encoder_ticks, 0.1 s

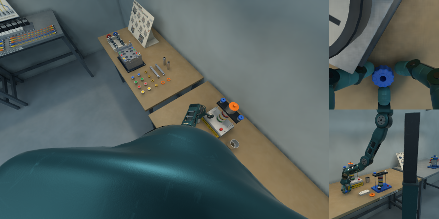R joints 9 22 46 -33 -37 -129, 523 -108 17, 0 0 -100, -77 63 0, 34, tips 0 -24 153, 22 13 153, -22 13 152. Torso joints 844. Base. Camera 90 18 919, 43 13 -89, 29 -96 0
2152,2303,2572,1678,1629,580,34,0,-24,153,22,13,153,-22,13,152,844,0,0,2048

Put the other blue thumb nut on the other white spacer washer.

2152,2302,2573,1678,1629,580,25,0,-20,153,18,10,153,-18,11,152,844,0,0,2048
